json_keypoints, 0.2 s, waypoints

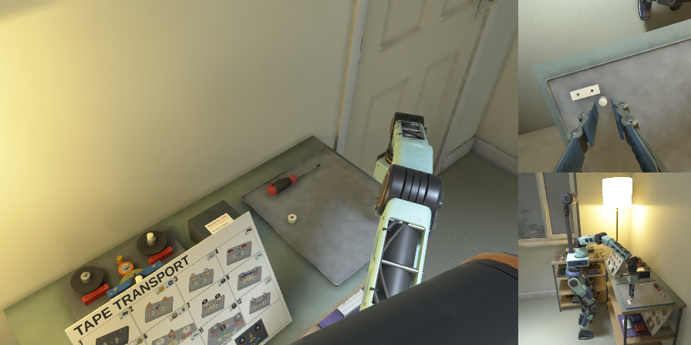R 394 -575 59, 0 0 -100, 3 100 0, 26. Base. Camera -61 260 1056, 55 -47 -70, -65 -76 0
{"arm": {"points": [393.5, -574.8, 178.9, 393.2, -597.8, 59.0, 394.7, -551.8, 58.9]}, "base": [0.0, 0.0, 0.000]}

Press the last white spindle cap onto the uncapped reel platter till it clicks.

{"arm": {"points": [391.4, -578.1, 175.2, 390.9, -602.0, 55.3, 392.4, -555.9, 55.0]}, "base": [0.0, -0.2, 0.000]}
